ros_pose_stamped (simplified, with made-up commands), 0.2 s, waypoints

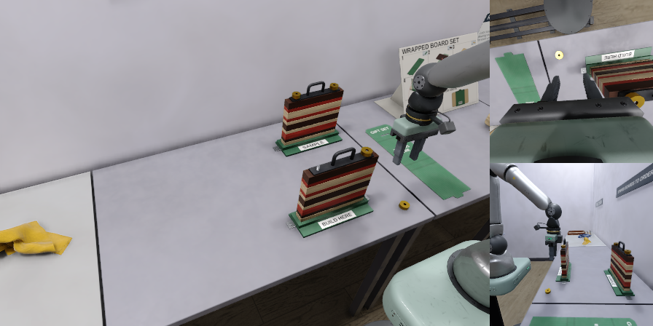R 362 -24 196, -9 1 -100, 7 100 0, 46. Camera -69 631 777, 68 -28 -68, -39 -92 -1
pose: {position: {x: 0.3619, y: -0.0245, z: 0.1957}, orientation: {x: -0.033, y: -0.998, z: -0.003, w: 0.047}}
gripper: {position: 0.0456}

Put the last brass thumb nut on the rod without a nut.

pose: {position: {x: 0.3456, y: -0.0458, z: 0.1506}, orientation: {x: 0.206, y: -0.976, z: 0.013, w: 0.062}}
